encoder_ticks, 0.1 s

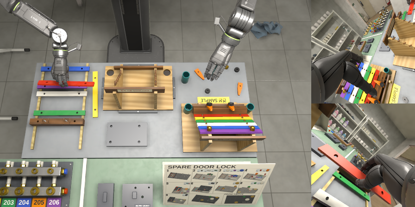R joints 70 64 -110 119 -14 -56 107, 521 -252 158, 45 -1 -89, 89 0 45, 20, tips 13 21 105, 18 54 106, 4 54 105, -8 33 56, -18 33 50. L joints 119 77 -120 99 106 -46 -21, 535 368 334, 10 0 -99, -82 57 -8, 81, tips 13 10 103, 18 -89 104, 3 -90 105, -11 -90 102, -24 -88 86. Torso joints 822. Base. Camera 1009 140 1246, -34 1 -94, 0 100 0
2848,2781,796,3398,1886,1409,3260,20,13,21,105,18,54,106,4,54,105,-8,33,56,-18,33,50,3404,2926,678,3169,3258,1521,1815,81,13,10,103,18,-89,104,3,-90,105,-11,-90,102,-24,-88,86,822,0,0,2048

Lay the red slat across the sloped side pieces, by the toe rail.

2760,2716,801,3487,1686,1192,3314,5,14,35,101,17,45,103,4,50,104,-8,34,56,-18,33,50,3404,2926,678,3169,3258,1521,1815,81,13,10,103,18,-89,104,3,-90,105,-11,-90,102,-24,-88,86,821,0,0,2048
